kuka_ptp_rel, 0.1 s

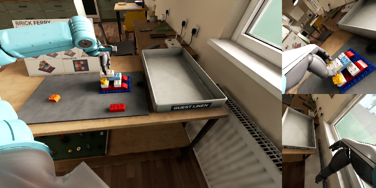R joints 145 34 -81 108 -84 100 -105, 465 -115 350, 0 0 -100, 100 0 0, 96, tips 15 -12 123, 21 106 124, 4 106 125. L joints -34 95 55 121 60 -83 75, 496 452 114, 0 1 -100, -79 -61 0, 35, tips 15 -22 124, 22 -72 125, 4 -71 126. Torso joints 173. Base. Camera 196 46 427, 58 40 -71, 56 -83 0

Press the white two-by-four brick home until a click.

L: PTP_REL {A1 0.47, A2 -0.87, A3 0.09, A4 2.00, A5 -0.13, A6 -1.22, A7 0.77}
L: GRIP(40.0)
